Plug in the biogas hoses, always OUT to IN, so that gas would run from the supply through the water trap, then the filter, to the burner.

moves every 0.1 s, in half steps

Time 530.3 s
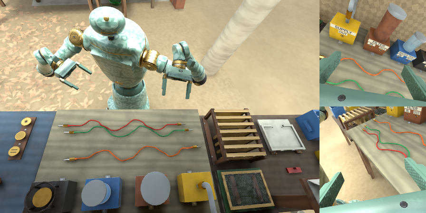C559 R417672386586540468464501407110e335708432 L535644349493547412402478496110e583674408

hold
R500494503e495492503 L500494503
R500484503e488472511 L502484504e500488500
R502470504e483452520 L502470504e502474504
R502460504499500502500e485438524 L501460506497500500500e504462508
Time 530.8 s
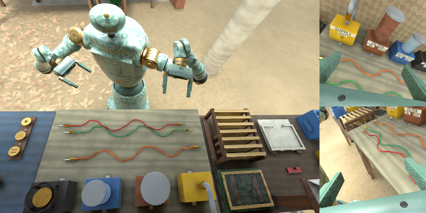C559 R417668387586540468465501406110e333702434 L535640349493547412403478496110e583671408

R500450503e488432524 L501450506e504450508
R500442503e489428519 L502442504e503440505
R499446502498500499500e492434519 L502446501e504442508
R499454502e496444517 L502456501e504450508
R500462500e499452517 L500462500e502458510
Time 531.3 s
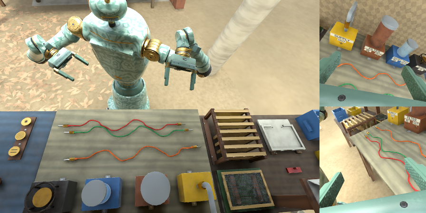C559 R417655387586540468465500406110e331685439 L536626350493546411403478496110e584657411

R500460500e500450516 L500458500e504456508
R502460501e500450516 L500460503e502456510
R499458502e501448514 L500460503e502454510
R500460500e501448514 L500460500e502454510
R500460500e501448514 L500460500e502452510
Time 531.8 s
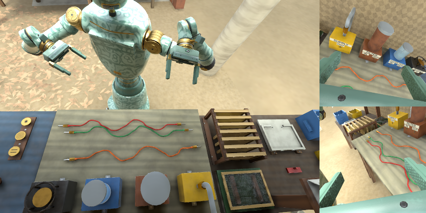C559 R417644387586540468465500406110e331671443 L535616350493546411403478497110e585645413

R500458500e501448514 L500458500e504452508
R499458502e501446514 L500458500e504452508
R498460499e500446513 L501458498500500500500e504452508
R498462499e500450513 L501462498e502454507
R498466499e500452513 L500468500e502460507
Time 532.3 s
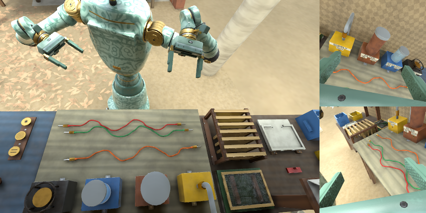C559 R417634387586540468465500406110e331658446 L535605349493546412403478496110e585633416

R500476500503500500500e500458516 L500476500500500500500e501468506
R500488500e500472513 L500488500e499484502
Re498488506 Le498494499
hold
L498500499
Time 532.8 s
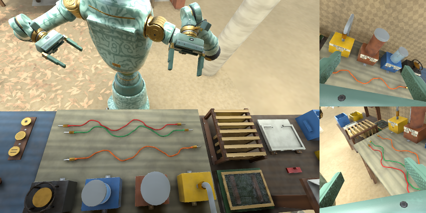C559 R417632386586540468465501406110e331652449 L535603349493546412403478497110e585629416

L500498500500500500500
hold
B502501502
R500498500 B505502507
B510504514
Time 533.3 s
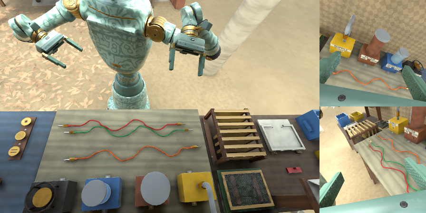C559 R418631385586540469466501406110e331651447 L537603349494546412403478495110e586629416

B515506522
B519508528
B522510533
B525511536
B528512540
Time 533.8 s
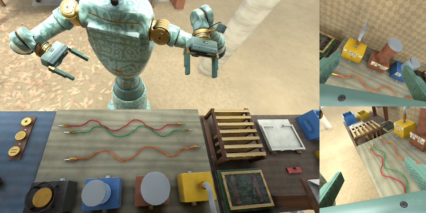C559 R431631368589540479477501403110e337651422 L553603346504546411404478484110e593629419

B530512542
B530513543
B529513542
B528513541
B527511538
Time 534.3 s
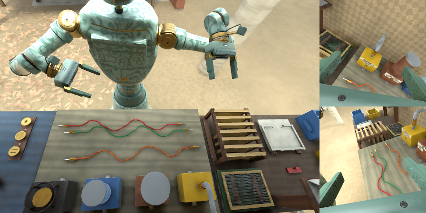C559 R451631348591540493492501400110e349651387 L575603345517546413407478470110e603629423

B524510534
B520509529
B516507524
B512505518
B508503511
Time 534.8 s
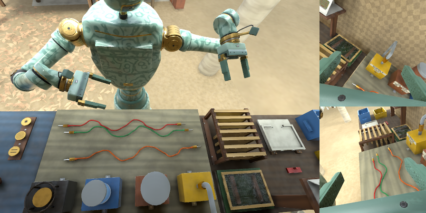C559 R463632338592540502501501400110e360651366 L587603346525546415410478461110e609629427

hold
hold
hold
hold
hold
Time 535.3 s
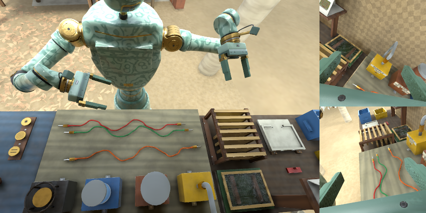C559 R464631338592540502501501400110e361651364 L588603346525546415411478461110e609629427

hold
hold
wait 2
Le499490510
L497500500
Le501490514
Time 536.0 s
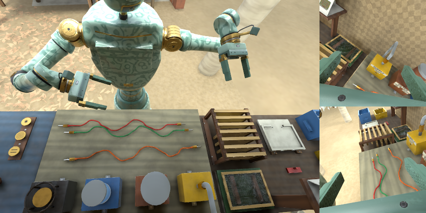C559 R464631338592540502501501400110e361651364 L588603346526547415411478461110e610628429

L498498499
L498498499500502500500e501490511
Le501492514
L499500502
Le501492508
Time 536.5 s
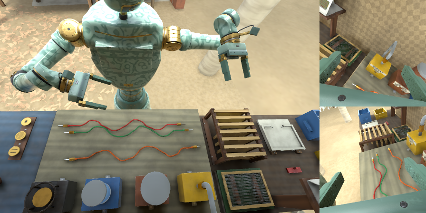C559 R464631338592540502501501400110e361651364 L588603346525546415411478461110e609626432

Re489484501 L498500499
Re475462505
Re468446507
Re468438510
Re471440510
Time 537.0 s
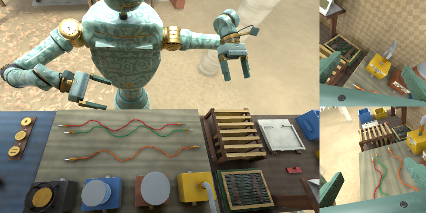C559 R464632338592540502501501400110e355641366 L587603346525546415411478461110e609625432

Re477442509
Re478444510
Re485446508
R498500499500500500460e488454508 L503500500500500500460
R493510489503504497460e487480513 L512500492499504502460
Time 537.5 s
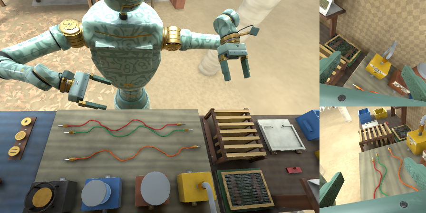C559 R464632338592540502501501400110e350627368 L588603346525546415411478461108e609625432

R485522474504510493460 L524504481496508502460
R473540457506516487500 L541510464492512504463e498524522
R464550444507524482500 L555516452487516503500
R459552440508528478500 L565524447485518503500
R458548441506530477460 L569530448482518500500
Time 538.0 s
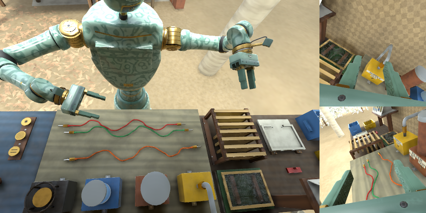C559 R456642326595528488486508401070e346634375 L599606336514540409407473474040e609632437

R458544447504532480470 L569540451480514499500
R459540450503536481500 L567546454477512499500
R460538454503536481500 L563552459476510498500
R461536457501536483500 L562558460474508497500
R462534458502536486500 L555564462471504494500
